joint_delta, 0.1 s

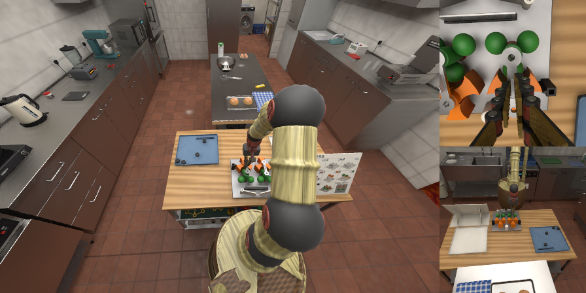R joints 28 5 39 105 0 31 -5, 434 -217 982, 0 0 -100, 41 91 0, 5. Torso joints 306. Base. Camera 46 157 1792, 57 -26 -78, -42 -91 0

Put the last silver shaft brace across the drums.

R499502501499500498498495 B500500500
